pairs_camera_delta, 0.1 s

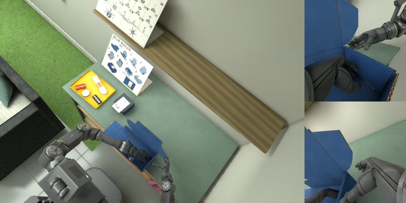R 44 396 1405, -71 -42 57, 70 -46 54, 81, tips 14 -11 103, 18 89 104, 3 90 105, -11 90 102, -24 88 86. L -51 422 1442, 20 87 46, -90 35 -26, 25, tips 12 -22 104, 18 -63 106, 3 -57 105, -11 -56 102, -23 -57 92. Base. Camera 1505, 12 -42 -90

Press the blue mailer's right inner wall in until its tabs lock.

R: position x=-18 y=-27 z=+9 rotation rx=+3.1 ry=-7.9 rz=-1.4 thumb thumb_x=-1 thumb_y=+0 thumb_z=+0 index index_x=+0 index_y=+0 index_z=+0 middle middle_x=+0 middle_y=+0 middle_z=+0 ring ring_x=+0 ring_y=+0 ring_z=+0 little little_x=+1 little_y=+0 little_z=+0 | L: position x=-1 y=+4 z=+4 rotation rx=-0.6 ry=-0.5 rz=+0.2 grip=-1 thumb thumb_x=+0 thumb_y=+0 thumb_z=+0 index index_x=+1 index_y=+2 index_z=+0 middle middle_x=+0 middle_y=+0 middle_z=+1 ring ring_x=-2 ring_y=-2 ring_z=+2 little little_x=-2 little_y=-1 little_z=+0 | base forward=+0 left=+0 turn_left=+0.0
